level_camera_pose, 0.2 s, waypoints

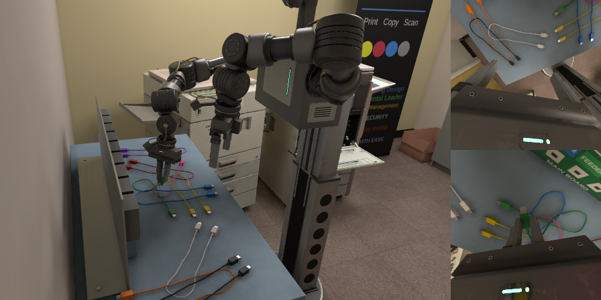R -190 668 1147, -9 99 -14, -90 -2 44, 17. L 12 440 904, -8 100 3, 29 0 96, 110. Base. Camera 789, 3 43 90, 100 -6 0
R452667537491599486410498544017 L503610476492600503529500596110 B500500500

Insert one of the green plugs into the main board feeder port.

R448670541485597483426500568000
